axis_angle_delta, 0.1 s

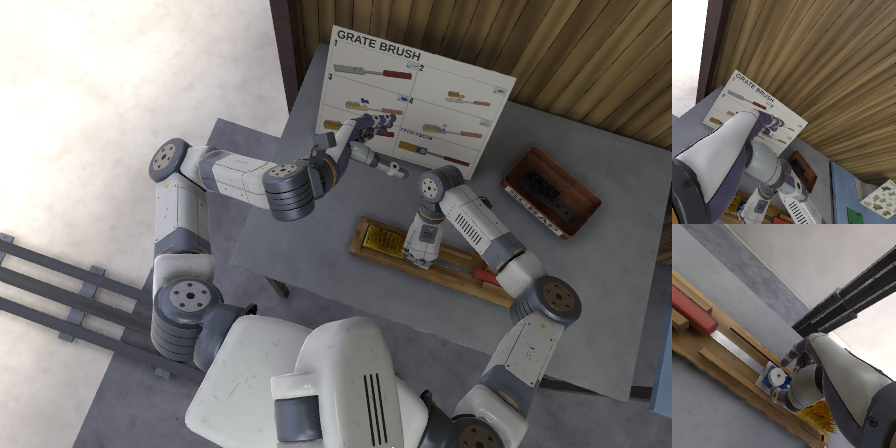R 434 -83 54, 1 0 -100, -97 -23 -1, 21, tips 15 22 124, 15 72 126, 6 44 74, -10 41 66, -21 39 60. L 477 62 451, 44 -83 -35, -80 -54 27, 96, tips 15 12 123, 21 -106 124, 4 -106 125, -13 -107 122, -28 -104 102. Base. Camera 104 0 1300, 23 10 -97, 44 -90 1

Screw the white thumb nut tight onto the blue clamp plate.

right position: 0.0 -0.1 -0.4; rotation: 0.02 0.20 0.98 0.4; gripper: 2.1; thumb: 0.0 0.0 0.0; index: 0.0 -0.1 -0.1; middle: 0.0 -0.1 0.0; ring: 0.0 0.0 0.0; little: 0.1 0.0 0.0
left position: 0.0 -0.1 0.0
base: 0.0 0.0 0.0
